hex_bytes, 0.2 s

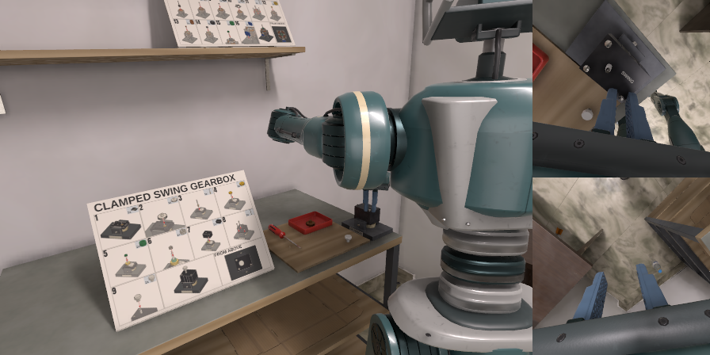R 617 350 912, 0 100 -1, -100 0 3, 40. L 317 433 975, 0 100 0, 89 0 -46, 13. Base. Camera 530, -2 30 95, 100 6 0

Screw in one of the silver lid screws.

800800800800800800A3E80080180080F8012AEE10800800800
